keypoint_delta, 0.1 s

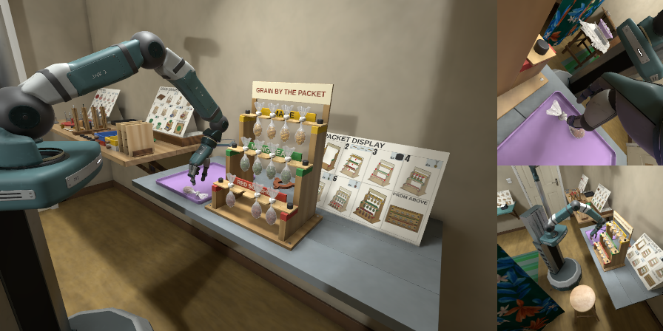R -181 368 869, -9 99 6, -56 0 -83, 19, tips 15 23 124, 15 71 125, 7 44 74. Base. Camera 446, 1 33 95, 100 -4 0

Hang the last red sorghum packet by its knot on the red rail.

R499516501498500496503500503t500501500i500499500m500500500 B500500500
